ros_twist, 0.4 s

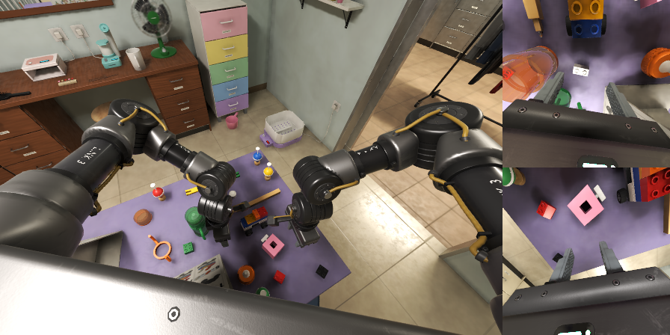R 348 -92 126, 0 1 -100, 89 45 0, 46. L 340 145 65, 0 0 -100, -94 -35 0, 76. Base. Camera 124 12 751, 60 10 -80, 16 -99 0

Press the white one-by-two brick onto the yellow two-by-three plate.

right_twist: {linear: {x: 0.000, y: 0.000, z: 0.000}, angular: {x: 0.00, y: 0.00, z: 0.00}}
right_gripper: {position: 0.046}
left_twist: {linear: {x: 0.000, y: 0.000, z: -0.008}, angular: {x: 0.00, y: 0.00, z: 0.00}}
left_gripper: {position: 0.076}
cmd_vel: {linear: {x: 0.000, y: 0.000}, angular: {z: 0.000}}
